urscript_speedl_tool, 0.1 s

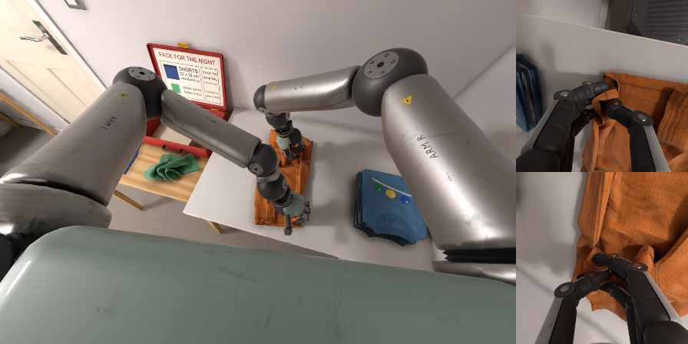R 159 607 450, 42 91 4, -90 42 -14, 0, tips 0 1 141, 23 -3 142, 0 16 149, -23 -3 142. L 139 616 189, 45 89 -6, -89 45 11, 0, tips 0 4 141, 23 0 142, 0 -14 147, -23 -5 144. Base. Camera 649, 0 86 51, 100 0 0

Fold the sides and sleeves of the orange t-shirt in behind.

speedl(in_tool([-0.016, 0.011, -0.029, 0.00, -0.06, -0.16]), a=5) # right
rq_move(254) # right
set_thumb([0.000, 0.000, 0.000]) # right
set_index([0.000, 0.000, 0.000]) # right
set_middle([0.000, 0.000, 0.000]) # right
set_ring([0.000, 0.000, 0.000]) # right
speedl(in_tool([0.015, -0.048, 0.009, -0.26, 0.04, -0.02]), a=5) # left
rq_move(255) # left
set_thumb([0.000, 0.000, 0.000]) # left
set_index([0.000, 0.000, 0.000]) # left
set_middle([0.000, 0.000, 0.000]) # left
set_ring([0.000, 0.000, 0.000]) # left
set_base([0.000, 0.000, 0.00])
